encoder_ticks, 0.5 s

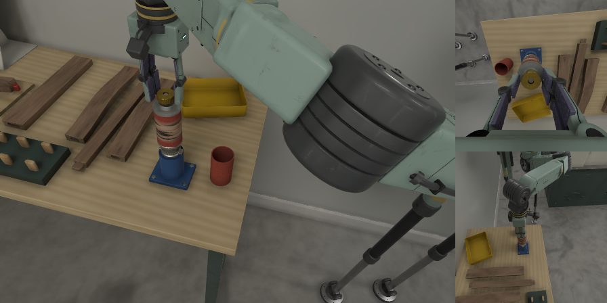R joints -13 114 91 77 66 95 -131, 737 -267 262, 0 0 -100, 92 -40 0, 42. Torso joints 618. Base. Camera 691 218 625, -12 -66 -74, -99 10 8
1896,3350,3082,2922,2797,3124,558,42,618,0,0,2048

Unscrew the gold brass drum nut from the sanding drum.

1900,3301,3022,2922,2860,3170,1246,42,618,0,0,2048
